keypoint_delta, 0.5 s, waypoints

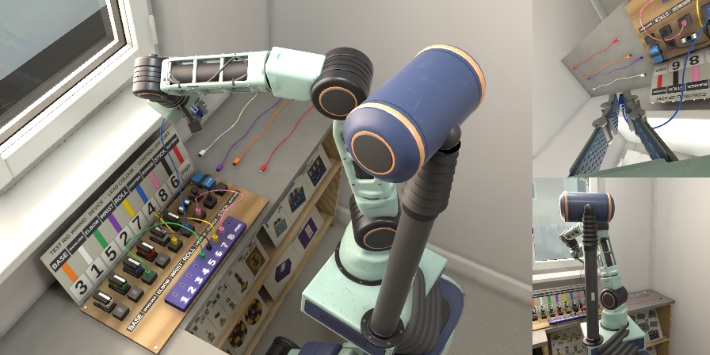R -156 875 992, 18 80 58, -63 55 -56, 11. Base. Camera 1187, 0 74 67, 100 0 0

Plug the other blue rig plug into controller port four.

R465469436521518463522497496 B500500500
